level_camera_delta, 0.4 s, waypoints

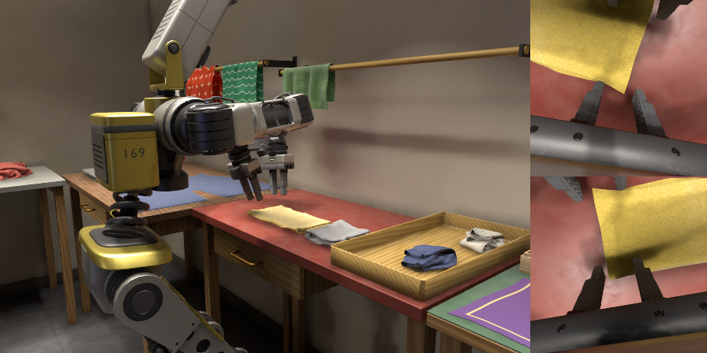R -39 307 1318, 31 95 8, 62 -13 -78, 39. L 40 306 1383, 1 99 -16, -61 13 78, 39. Base. Camera 1130, 0 18 98, 100 2 0

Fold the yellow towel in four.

R494502506500507499499 L498502498500507499500 B500500500
